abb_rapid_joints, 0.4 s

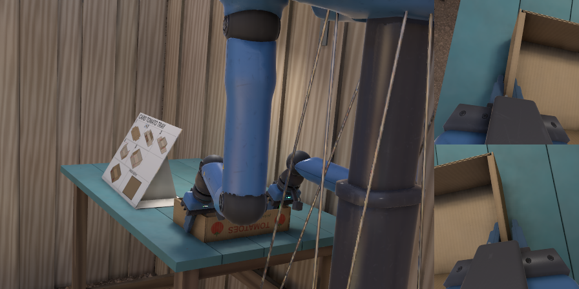R joints -12 -12 108 -5 -69 11, 454 -149 21, 47 2 -88, 4 -100 -1, 24. L joints -17 -13 109 -9 -69 21, 444 139 21, 48 2 -88, 5 -100 1, 16. Torso joints 717. Base. Camera -868 797 527, 86 -48 -17, -47 -88 7
T_ROB_R: MoveAbsJ [-12.4,-11.9,107.9,-4.7,-68.5,10.8], vmax, fine, tool0;
T_ROB_R: g_MoveTo 24.4;
T_ROB_L: MoveAbsJ [-16.9,-12.8,108.7,-9.4,-69.4,20.9], vmax, fine, tool0;
T_ROB_L: g_MoveTo 15.5;
Set_torso [717.4];
Set_base [0.0,0.0,0.0];

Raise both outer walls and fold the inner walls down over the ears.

T_ROB_R: MoveAbsJ [-12.7,-12.9,107.7,-5.5,-65.5,11.3], vmax, fine, tool0;
T_ROB_R: g_MoveTo 33.7;
T_ROB_L: MoveAbsJ [-17.2,-13.7,108.5,-10.2,-67.1,21.4], vmax, fine, tool0;
T_ROB_L: g_MoveTo 33.7;
Set_torso [714.5];
Set_base [0.2,0.0,0.0];
